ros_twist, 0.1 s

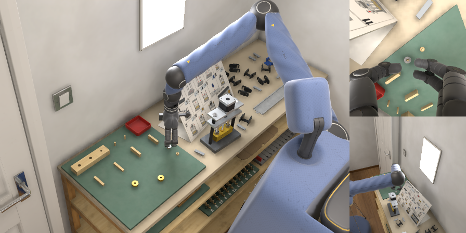R 679 -114 917, -3 2 -100, -77 64 4, 26, tips 0 -25 159, 15 23 160, -15 24 160. Base. Camera -219 916 2334, 47 -56 -68, -73 -69 6

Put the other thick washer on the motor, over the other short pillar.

twist: {linear: {x: -0.001, y: -0.002, z: -0.005}, angular: {x: 0.00, y: 0.00, z: 0.00}}
gripper: {position: 0.027}
thumb: {thumb_x: 0.000, thumb_y: 0.000, thumb_z: 0.000}
index: {index_x: 0.000, index_y: 0.000, index_z: 0.000}
middle: {middle_x: 0.000, middle_y: 0.000, middle_z: 0.000}
cmd_vel: {linear: {x: 0.000, y: 0.000}, angular: {z: 0.00}}
